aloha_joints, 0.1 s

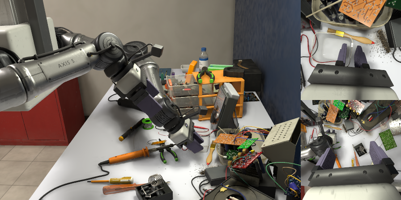R joints 106 64 -96 123 71 -69 -127, 526 -280 1037, 61 11 -79, 17 -98 0, 94. L joints 83 -8 -110 62 50 -69 -102, 640 -105 798, 63 12 -77, -7 -98 -21, 24. Torso joints 243. Base. Camera 633 -940 1322, -15 91 -39, 99 14 -7
[1.443, -0.140, -1.925, 1.086, 0.870, -1.209, -1.775, 0.25, 1.845, 1.123, -1.673, 2.139, 1.236, -1.196, -2.215, 1.00, 0.243, 0.000, 0.000, 0.000]

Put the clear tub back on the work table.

[1.481, -0.118, -1.907, 1.185, 0.879, -1.270, -1.738, 0.25, 1.845, 1.123, -1.673, 2.139, 1.235, -1.196, -2.215, 1.00, 0.243, 0.000, 0.000, 0.000]
